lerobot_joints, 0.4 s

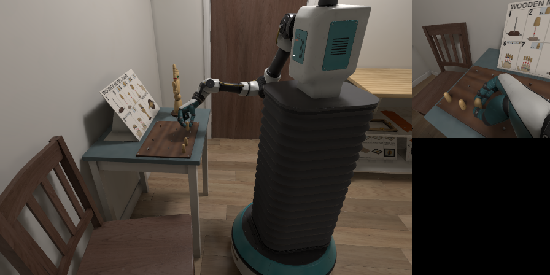R joints 4 24 99 57 -57 15, 487 -230 808, 4 67 -74, 100 -7 0, 10, tips 15 31 124, 23 56 125, 6 57 126, -10 42 56, -22 41 51. Torso joints 357. Base. Camera 537 874 1366, -11 -86 -50, -99 14 -2
{"j1.pos": 4.1, "j2.pos": 24.4, "j3.pos": 99.2, "j4.pos": 57.3, "j5.pos": -56.9, "j6.pos": 15.2, "grip.pos": 10, "thumb_x.pos": 15.0, "thumb_y.pos": 31.4, "thumb_z.pos": 124.2, "index_x.pos": 23.4, "index_y.pos": 55.8, "index_z.pos": 125.1, "middle_x.pos": 6.2, "middle_y.pos": 56.5, "middle_z.pos": 126.0, "ring_x.pos": -9.6, "ring_y.pos": 42.4, "ring_z.pos": 56.0, "little_x.pos": -21.8, "little_y.pos": 41.1, "little_z.pos": 51.0, "t1.pos": 356.8, "forward.pos": 0.0, "left.pos": 0.0, "turn_left.pos": 0.0}

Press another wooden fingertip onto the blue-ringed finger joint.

{"j1.pos": 9.8, "j2.pos": 28.9, "j3.pos": 108.9, "j4.pos": 52.6, "j5.pos": -65.7, "j6.pos": 31.3, "grip.pos": 0, "thumb_x.pos": 16.1, "thumb_y.pos": 44.7, "thumb_z.pos": 120.3, "index_x.pos": 22.0, "index_y.pos": 48.9, "index_z.pos": 122.4, "middle_x.pos": 5.8, "middle_y.pos": 48.8, "middle_z.pos": 122.6, "ring_x.pos": -10.1, "ring_y.pos": 41.9, "ring_z.pos": 56.2, "little_x.pos": -21.4, "little_y.pos": 41.0, "little_z.pos": 51.2, "t1.pos": 356.8, "forward.pos": 0.0, "left.pos": 0.0, "turn_left.pos": 0.0}
